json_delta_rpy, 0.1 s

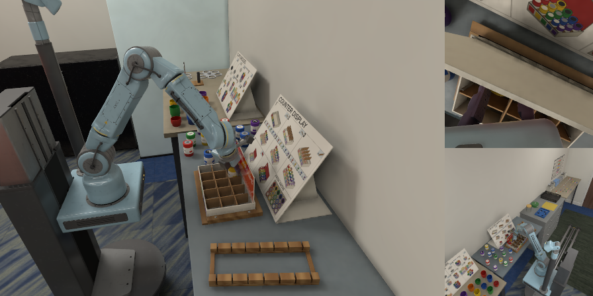R 561 -124 73, 33 24 -91, 60 -80 0, 41. Base. Camera 388 -971 694, 12 84 -52, 98 -17 -4

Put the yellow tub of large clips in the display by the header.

{"arm": {"position": {"x": 0.7, "y": -0.4, "z": -3.9}, "grip": 0.45}}
